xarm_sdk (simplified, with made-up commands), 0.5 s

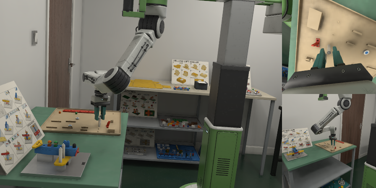R 572 -71 57, 0 0 -100, 83 55 0, 27. Base. Camera 383 1546 528, -2 -98 -20, -100 0 7
arm.set_servo_cartesian([571.9, -70.9, 56.9, 180.0, 0.0, 123.4])
arm.set_gripper_position(240)
base.move(0.0, 0.0, 0.0)

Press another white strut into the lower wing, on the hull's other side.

arm.set_servo_cartesian([572.3, -70.4, 48.7, 180.4, 0.1, 123.4])
arm.set_gripper_position(0)
base.move(-0.1, 0.0, 0.0)
